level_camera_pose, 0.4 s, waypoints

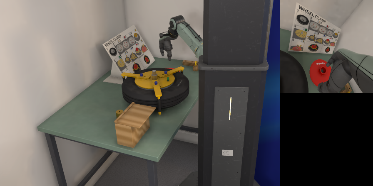R 101 731 1819, 0 100 -1, -38 1 93, 44, tips 19 13 149, 19 100 150, 8 53 89, -13 48 80. Base. Camera 1647, -4 47 88, 100 8 0
R525683705500600499462501593044t500500500i500500500m500500500r500500500 B500500500

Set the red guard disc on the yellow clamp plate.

R527699728500600500462500593044m500500499
